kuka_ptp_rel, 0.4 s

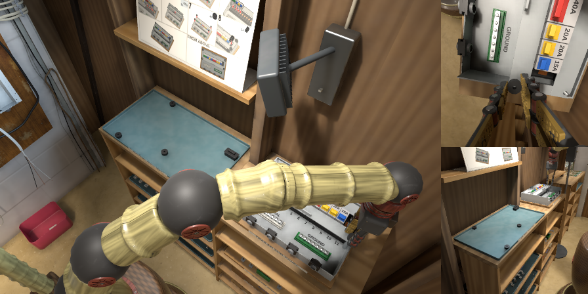R joints 45 28 15 63 0 74 36, 528 -498 105, 0 -1 -100, 99 15 0, 22. Torso joints 14. Base. Camera 65 -386 919, 51 35 -79, 55 -84 -1

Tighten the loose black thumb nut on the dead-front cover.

PTP_REL {A1 0.00, A2 0.11, A3 -0.03, A4 -0.10, A5 0.17, A6 0.07, A7 45.10}
GRIP(16.7)
